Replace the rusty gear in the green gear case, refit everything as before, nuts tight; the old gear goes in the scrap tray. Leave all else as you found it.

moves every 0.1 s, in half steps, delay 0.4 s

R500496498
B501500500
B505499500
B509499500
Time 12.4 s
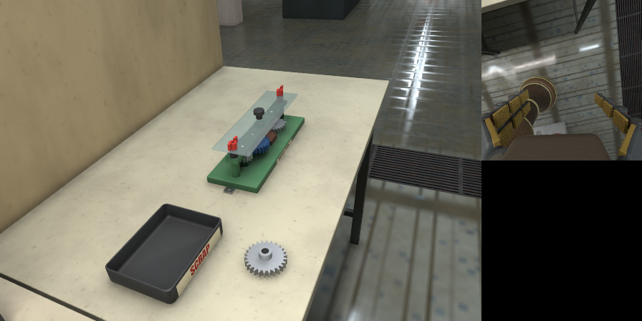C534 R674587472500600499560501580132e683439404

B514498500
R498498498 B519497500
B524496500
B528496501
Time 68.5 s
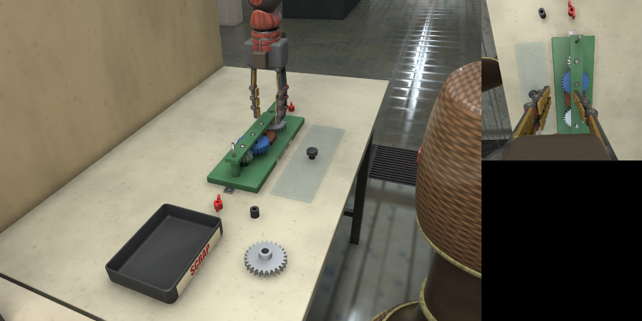C534 R512608469500600499410500543050e565452440

R529506614
R528508612
R523518595
R517528567
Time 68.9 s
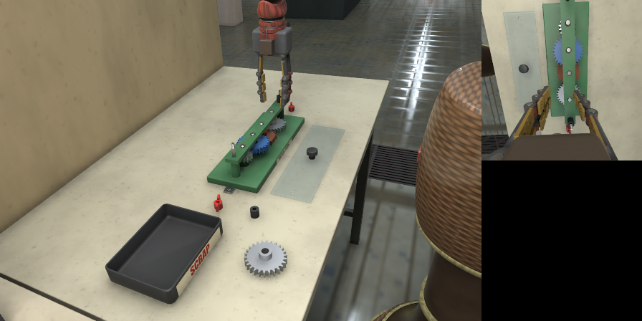C534 R517608492500600499410500543050e568455452

R511534535
R506530511
R502522500
R503514496
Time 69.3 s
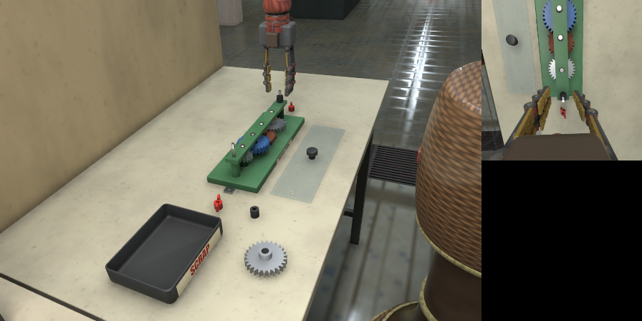C534 R522611513500600498410500543050e571461464

R500506498
hold
hold
hold
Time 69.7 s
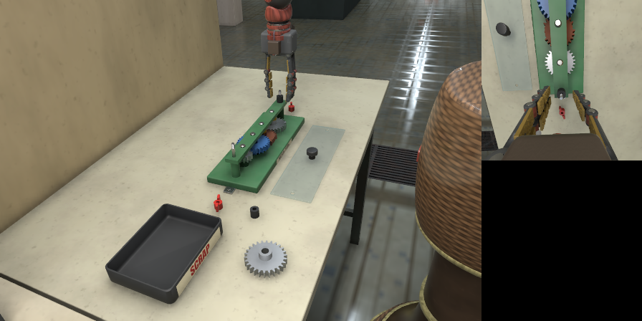C534 R523617516500600499410500543050e569466468

R502498498
hold
hold
R502498498
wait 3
R500496498502498500460
hold
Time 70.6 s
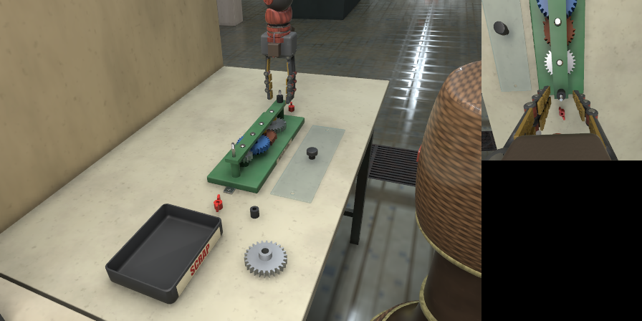C534 R523618516500600499410500543050e569467469

R503496496
hold
R502496498
hold
hold
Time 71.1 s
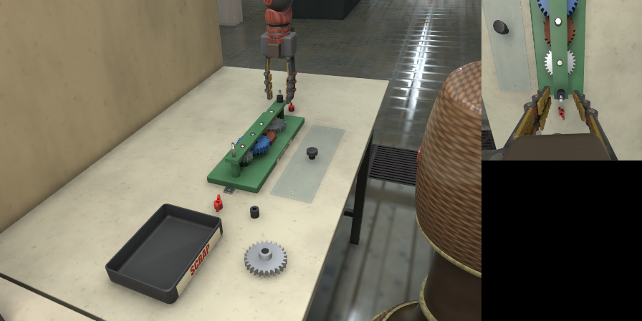C534 R522618516500600500410500543050e569467468

hold
hold
hold
hold
hold
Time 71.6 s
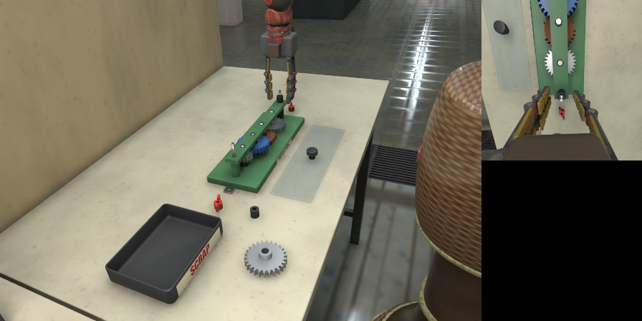C534 R523618516500600500410500543049e569467468

hold
R502478498
R502458498
R500440500500500500500
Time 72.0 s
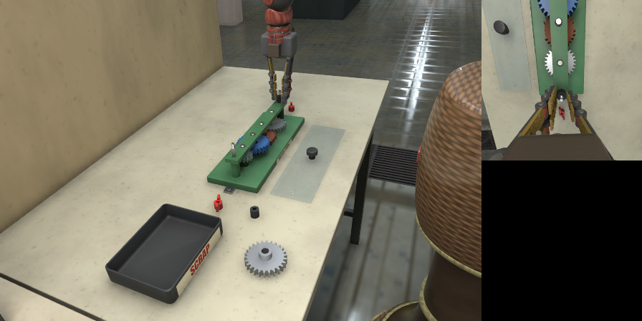C534 R523618516500600500410500543019e569467468

R502436502
R496440520
R489454541
R479470569
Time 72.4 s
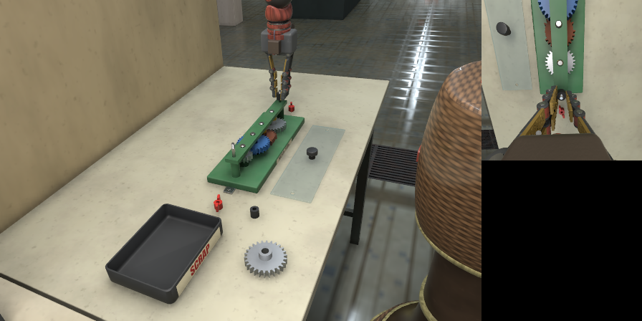C534 R523615516499600500410499543018e570464467

R473486590
R469508598
R473532592
R481560572
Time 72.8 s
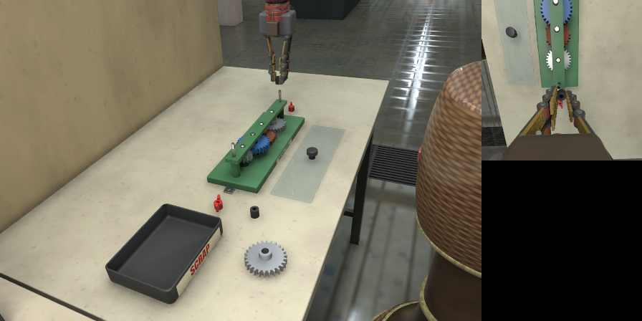C534 R522604520500600500410500543018e573459466

R487582550
R492598527
R495600513
R500590502
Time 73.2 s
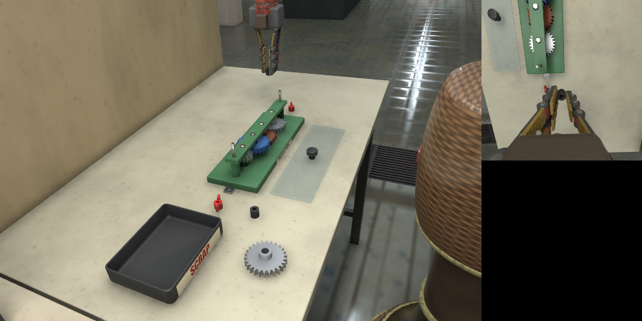C534 R515605539500600499410501543018e569470476

R500574498
R501550496
R501530496
R501516496
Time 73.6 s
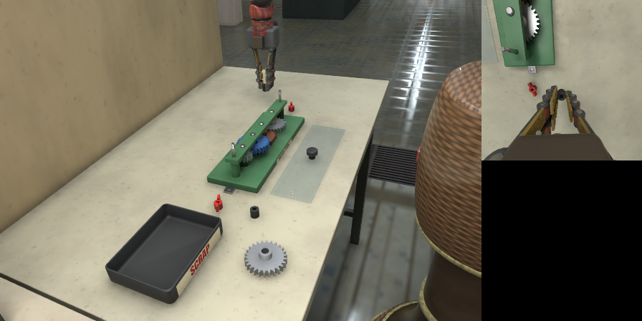C534 R513624547500600499410501543018e565487484

R501508496
hold
hold
hold
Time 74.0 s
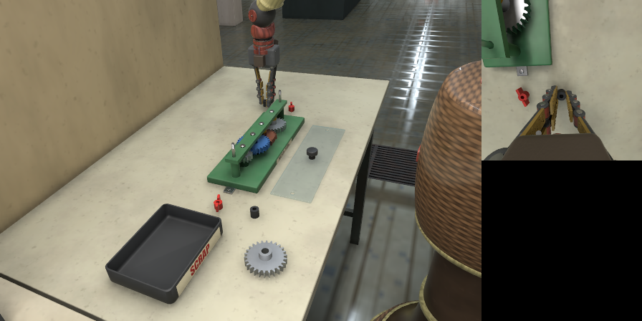C534 R513636547500600500410500543018e563496486

hold
hold
hold
R501496496
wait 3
R502498498500500500540
R502498498500500500540
R500498498500500500540
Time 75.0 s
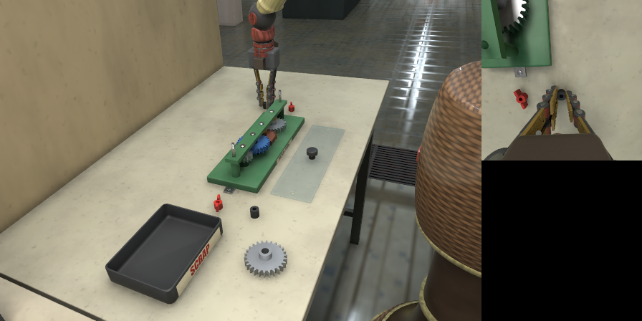C534 R513637547500600500410500543018e563497486

R500498498500500500540
R500496498500500500540
hold
hold
hold
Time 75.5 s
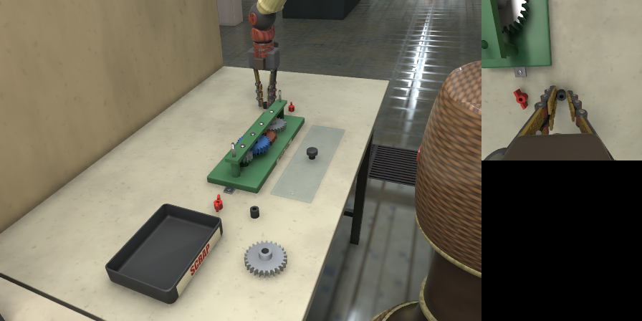C534 R513638547500600500410500543024e563497486

hold
R500494498
R501478496
R501454496
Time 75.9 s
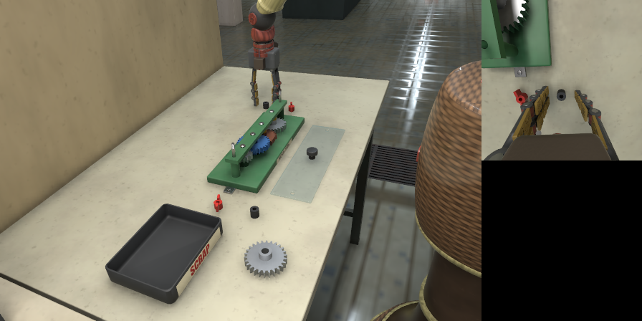C534 R513638547500600500410500543062e563497486

R501424494
R501402486
R497396467
R495404444
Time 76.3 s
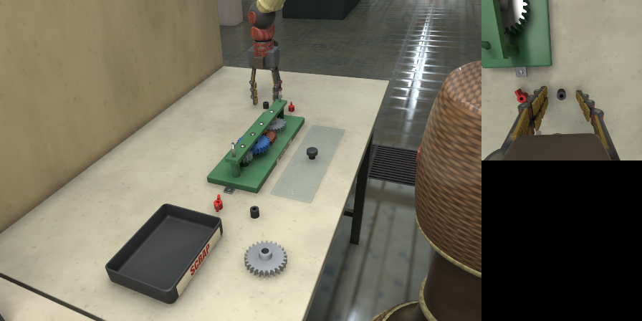C534 R513636546500600500410500543064e563496486

R492424421
R489442404
R488464391
R489480387
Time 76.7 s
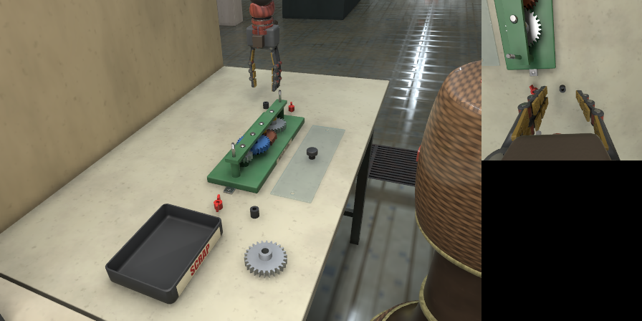C534 R513620544499600500410499543064e566482481

R489490385
R489496385
R489500385
R491506388
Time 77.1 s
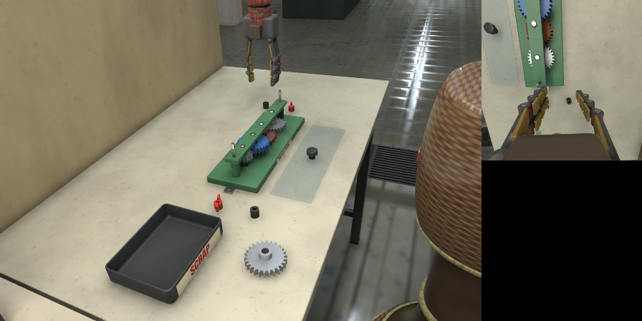C534 R510607523500600500410500543064e567468469

R490516390
R493528396
R494542419
R497550446
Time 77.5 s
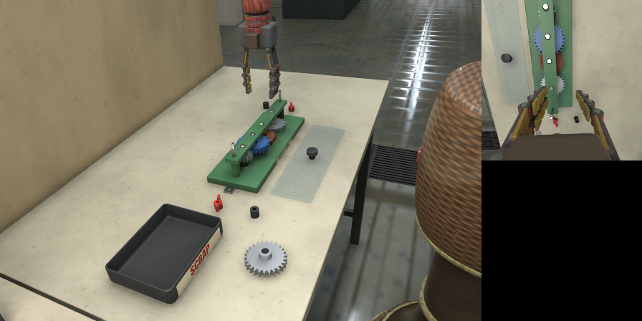C534 R508607500500600501410500543064e565461457

R501546476
R502532492
R504516501
R504508501
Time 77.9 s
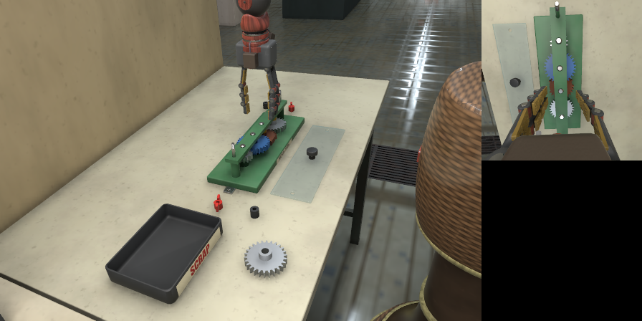C534 R506614481500600501410500543064e561460448

hold
hold
hold
hold
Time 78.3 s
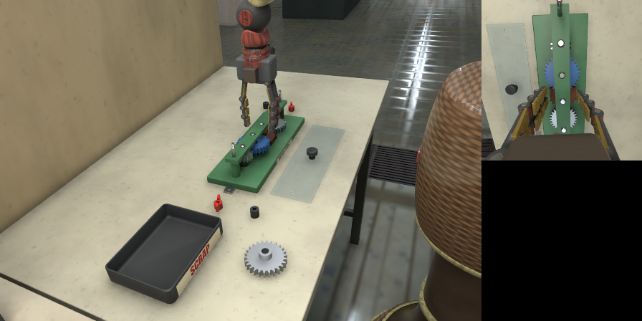C534 R506621479500600500410500543064e557465448

hold
R504496503
hold
R504496503
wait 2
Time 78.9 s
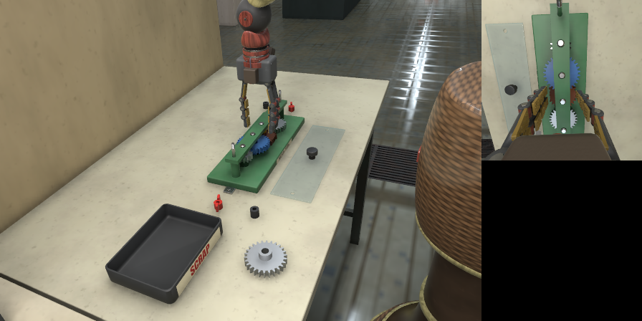C534 R506621479500600500410500543064e557465449

R502498502500500500462
R503498505
R503498505
R504496503
hold
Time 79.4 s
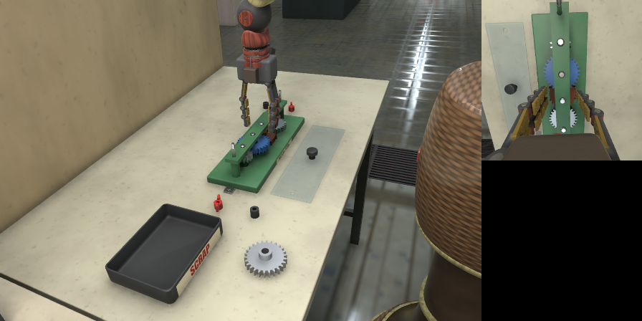C534 R506621479500600500410500543064e557465449

hold
hold
hold
hold
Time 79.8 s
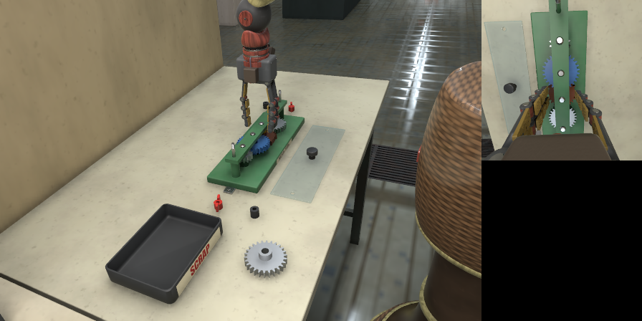C534 R506621480500600500410500543056e557465449

hold
hold
hold
hold
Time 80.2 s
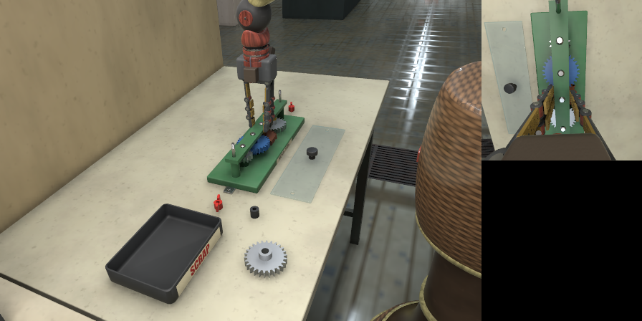C534 R506621480500600500410500543034e557465449

R502494500
R502478500
R502456500
R502432500
R502420500
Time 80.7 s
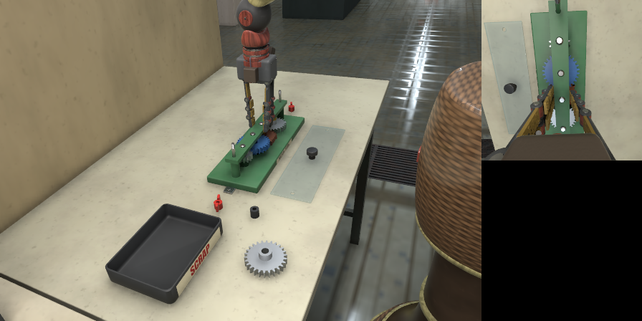C534 R506621480500600500410500543034e557465449

R502414500
R497420504
R475434513500500500500
R450452524
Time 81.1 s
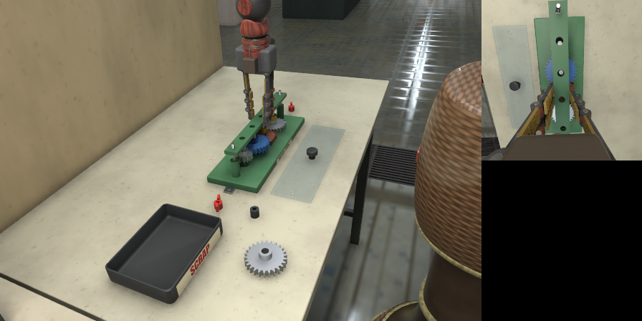C534 R506613480500600500410500543034e560461448

R420470539
R403484545
R400508547
R409532542
